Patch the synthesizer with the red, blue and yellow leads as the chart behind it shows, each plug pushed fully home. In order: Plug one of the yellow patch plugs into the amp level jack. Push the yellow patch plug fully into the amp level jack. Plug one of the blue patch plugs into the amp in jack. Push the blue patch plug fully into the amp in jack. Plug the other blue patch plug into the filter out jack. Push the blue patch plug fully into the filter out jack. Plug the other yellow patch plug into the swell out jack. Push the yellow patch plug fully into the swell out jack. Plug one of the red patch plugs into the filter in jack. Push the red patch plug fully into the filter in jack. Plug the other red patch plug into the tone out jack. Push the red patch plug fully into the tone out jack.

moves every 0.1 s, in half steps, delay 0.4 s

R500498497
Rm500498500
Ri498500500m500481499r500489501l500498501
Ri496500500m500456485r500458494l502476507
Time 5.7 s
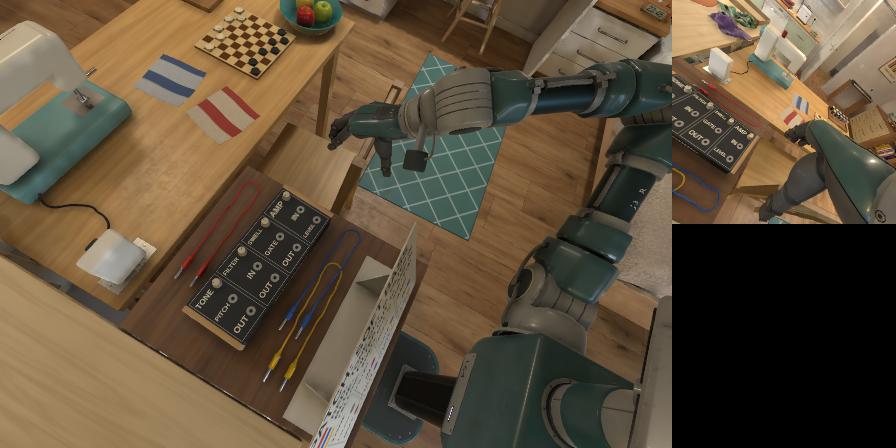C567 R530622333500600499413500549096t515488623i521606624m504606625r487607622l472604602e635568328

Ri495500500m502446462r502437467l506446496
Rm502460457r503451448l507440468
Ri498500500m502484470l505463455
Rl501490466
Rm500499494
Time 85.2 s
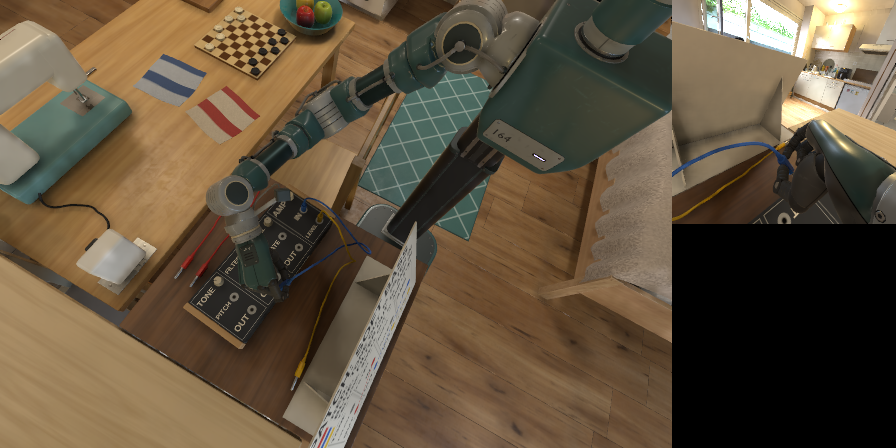C567 R498668279554580475498471404003t517534606i518558608m506545562r490543556l478542551e518647379

R490504516512522470500
R488512514510522471500
R492516512508518475500
R493516511509516480500
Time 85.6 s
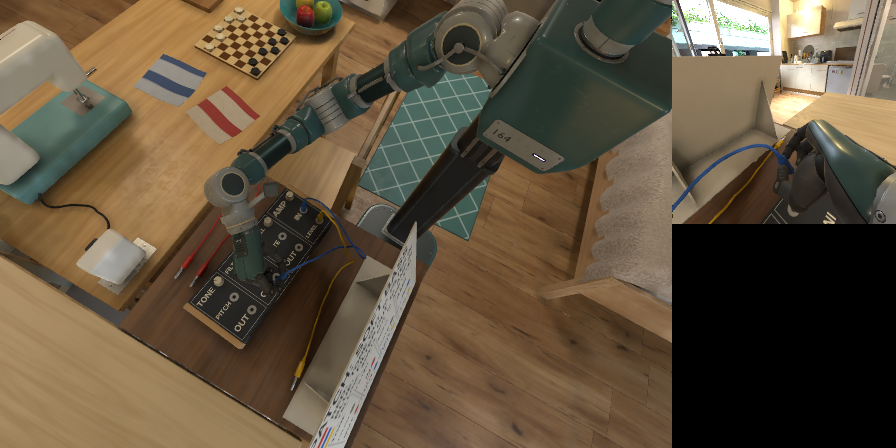C567 R496666282566570471478482404003t517534606i518558608m506545562r490543556l478542551e519647382

R496514508507512484500
R499508506505508491500
hold
hold
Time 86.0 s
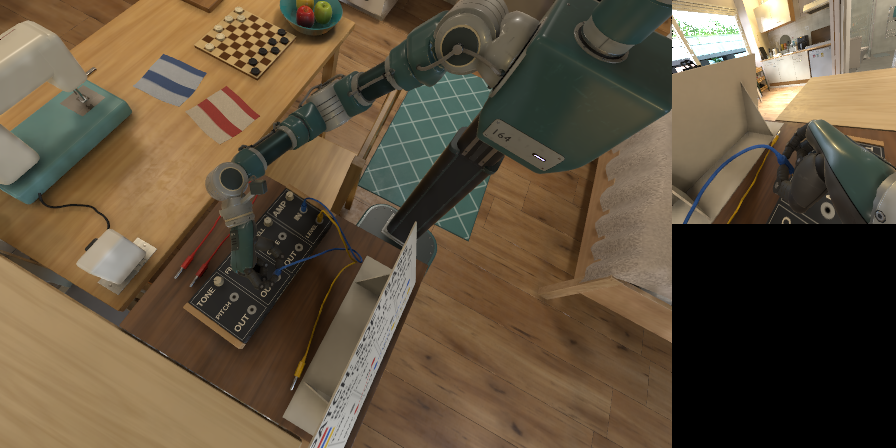C567 R494668285574558466462494408003t517534606i518558608m506545562r490543556l478542551e521647385

R503498500500500500500
hold
hold
R504502502
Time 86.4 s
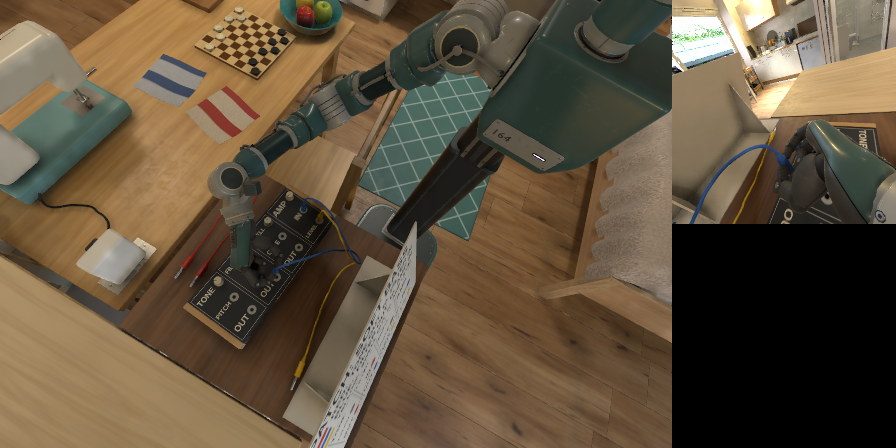C567 R493670285576555464457500410003t517534606i518558608m506545562r490543556l478542551e522648385

R506506501
R508512501
R510516500
R508518501
R506516501
R503516500
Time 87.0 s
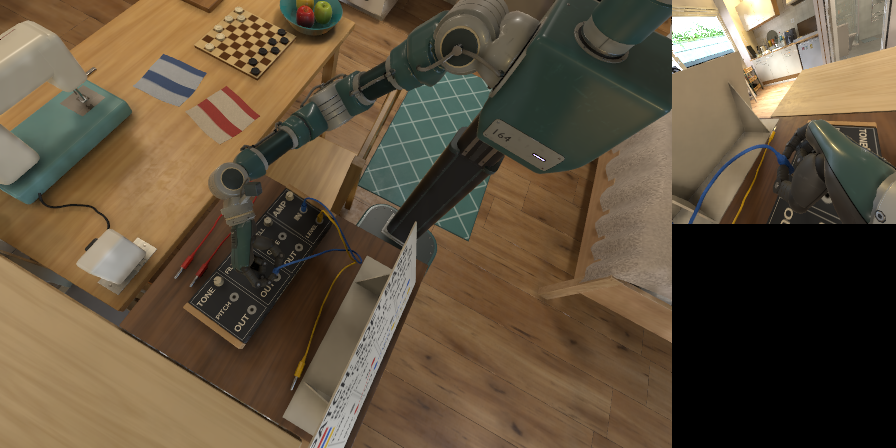C567 R494671285576555464457500410003t517534606i518558608m506545562r490543556l478542551e522648385

R500514500
R500508500
R501504502
hold
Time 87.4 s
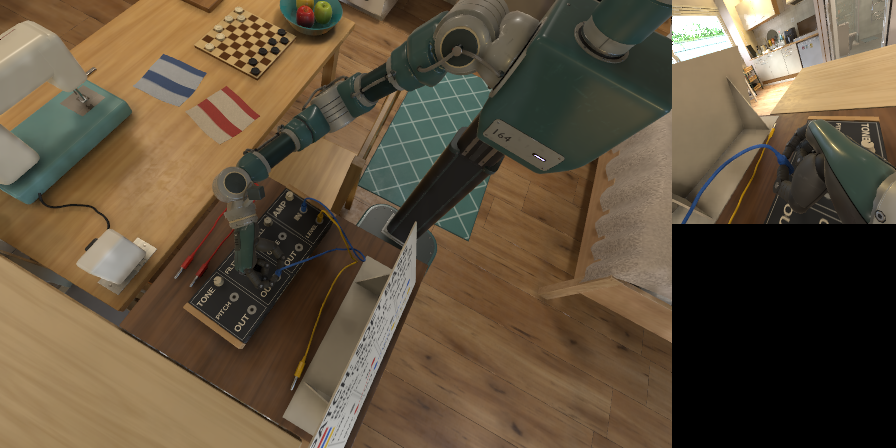C567 R494675285576555464457500410003t517534606i518558608m506545562r490543556l478542551e523649385

hold
R503500500
hold
hold
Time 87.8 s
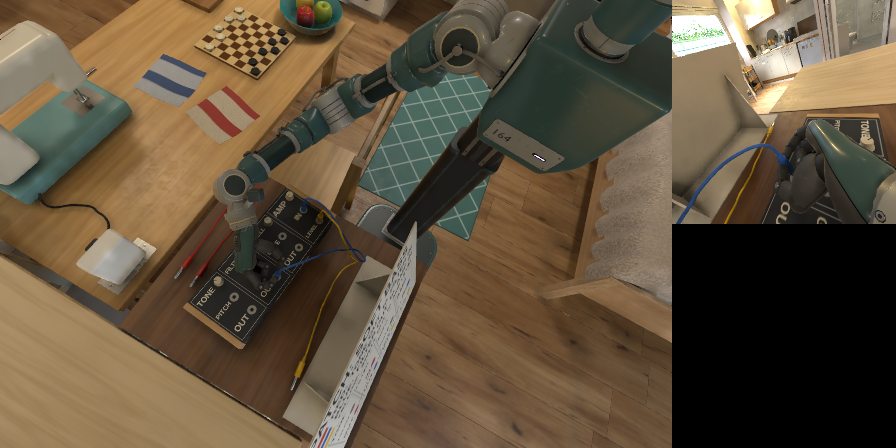C567 R494676286576555464457500410003t517534607i518558608m506545562r490543556l478542551e524649384

hold
R501498502t501508496i502492496m500500501
R497500503501500504500t501509495i502491495
R497504503504500512500
R498510501508500519500
R501516502513500526500
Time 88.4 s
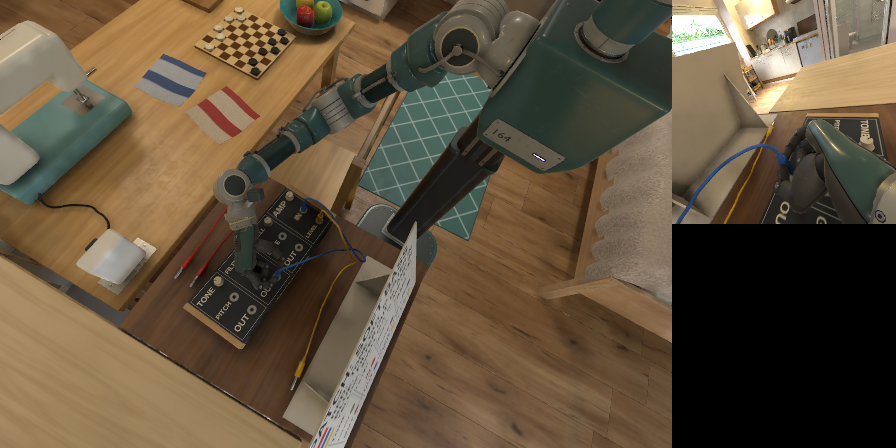C567 R494677286576555464457500410003t517534606i518558608m506545562r490543556l478542551e524649384

R503520500515502532500t500511495i501489494
R504524499516502533500t500513494i502488493
R504524499514500530500t500515492i503486492
R504530499511500520500t500517491i503485491
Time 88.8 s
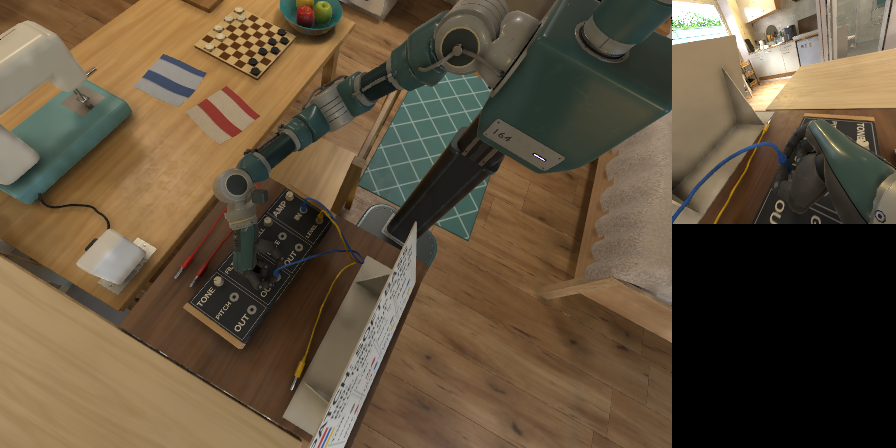C567 R493678286568565467457499410003t518534606i519558608m506545563r490543556l478542551e522648386

R504532499506500511500t500519490i501484490
R503534500t500519489i503483489
R501530502
Rt500517492
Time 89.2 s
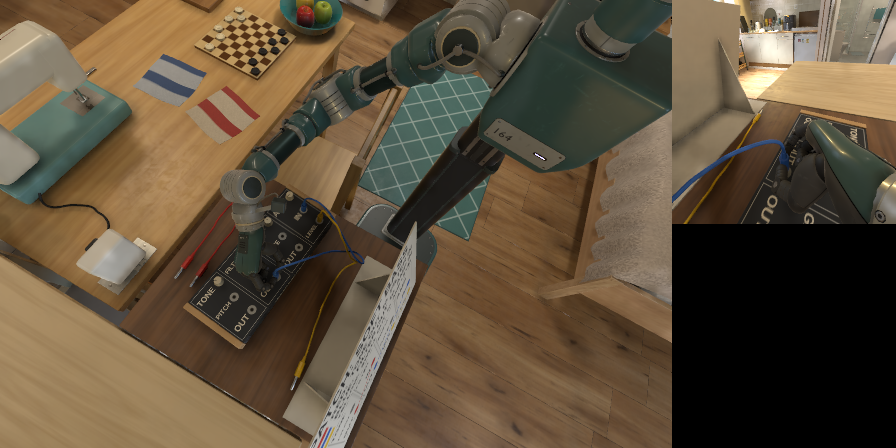C567 R493682286554580473457499410003t519534606i519558608m506545563r490543556l478542551e522646389

R493516501
R493508503t500515494i503487494
R493502503
Rt499514492i502488494
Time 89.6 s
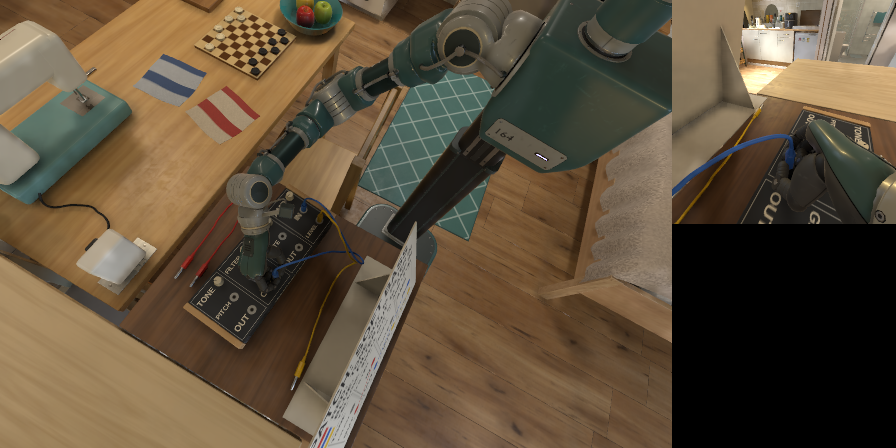C567 R494685286552581474457498410000t520537603i519554605m506545563r490543556l478542551e523647388

R495498504
Rt499515491i503487492
hold
Rt499516490i503486491
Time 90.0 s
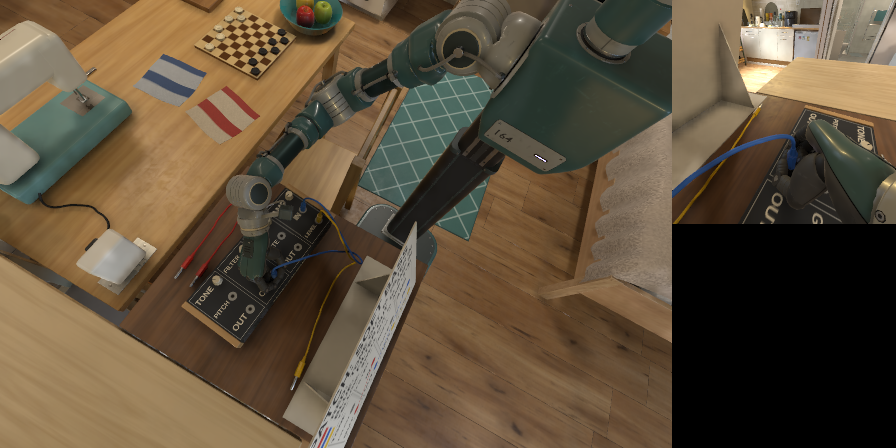C567 R494685286553581474457499410000t521540604i520551605m506545563r490543556l478542551e522647389

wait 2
Rt499517489
Rt500517489
Rt499510493i502492494m500500502r500499502l500499501
Rt497498498i499504499m500499504r500498506l501498505
Rt497490500i498513501m500499510r500497507l500499506
Rt497489501i498515502m500499507r500499507l501498507
Rt496489502i498513502m500500505
R503496500t498494501i499504500m500500503r500500502
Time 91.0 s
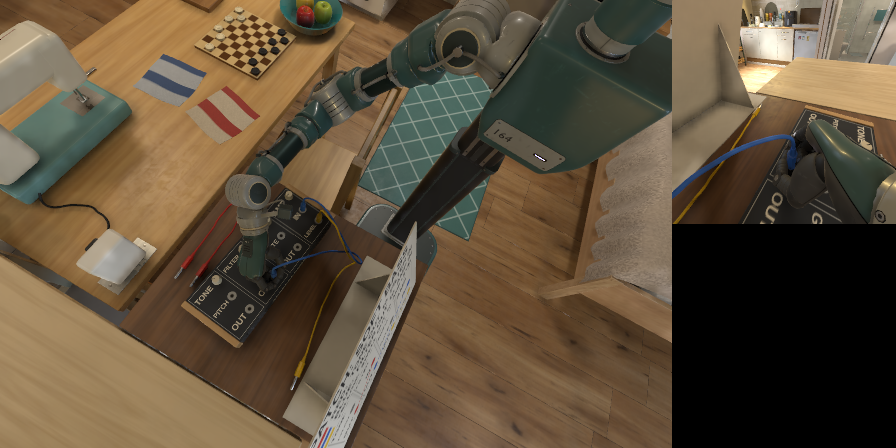C567 R493685286553581474457499410000t521540605i519552606m506545564r490541558l478541552e522647389

R504496499t500499500m500500503r500500501l500500501
Ri500498500r500500501
R503496500
R501492502t500501500i500499500
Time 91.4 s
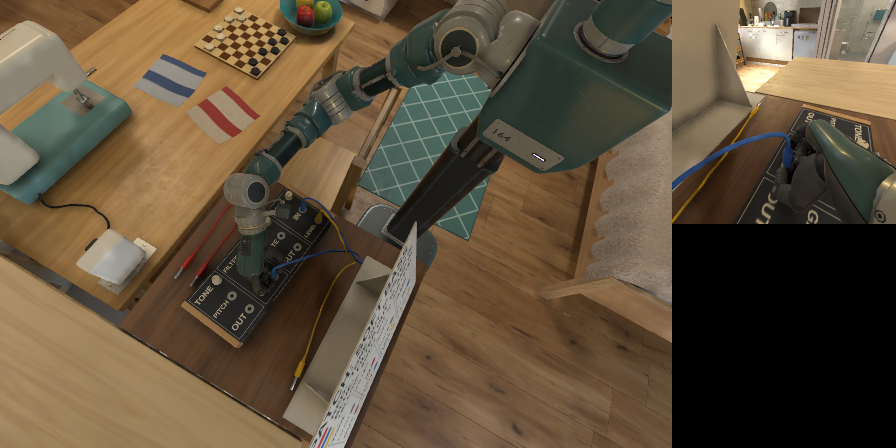C567 R492685286553581474457500410013t517527607i517567608m506544572r490540565l479539559e522647389

R500484503
R498476504
R497470505
R495468507
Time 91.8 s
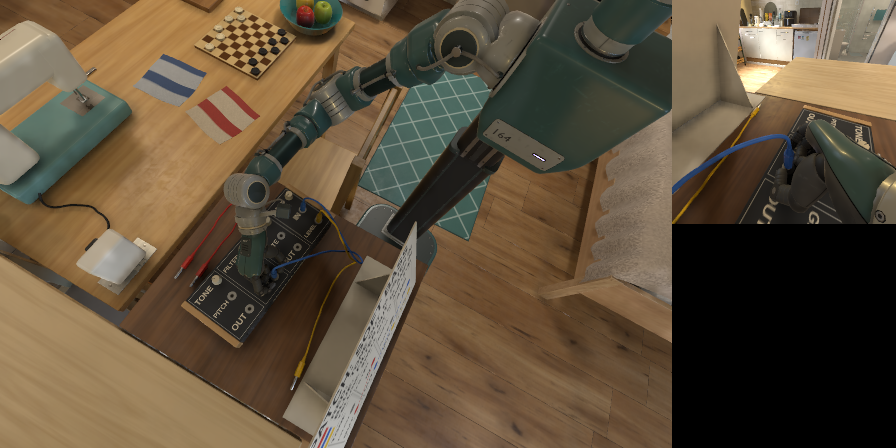C567 R493684286553581474457500410011t518528606i517566608m506544574r490540566l479539560e522647389

R497474505
R497482503
R500490500
hold
